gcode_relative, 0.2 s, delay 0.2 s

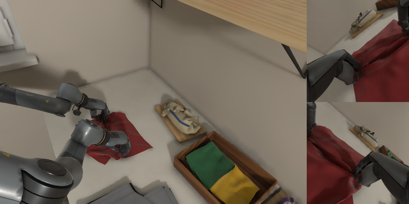R 501 17 19, 4 0 -100, 99 14 4, 0, tips 17 43 121, 24 56 124, 6 56 123, -13 53 121. L 467 220 19, 3 0 -100, -99 -15 -3, 0, tips 16 -43 121, 25 -58 123, 6 -59 124, -13 -56 121. Camera 405 -538 740, 31 70 -64, 92 -38 3

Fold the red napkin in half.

T1 G91 G1 X2.9 Y-1.2 Z19.6
T1 M100 (index) 0.0 -1.1 -0.2
T2 G91 G1 X2.8 Y-1.6 Z18.8 A0.0 B0.0 C0.2 S0.0
T2 M100 (index) -0.1 1.3 -0.3
T2 M100 (middle) 0.0 1.5 -0.8
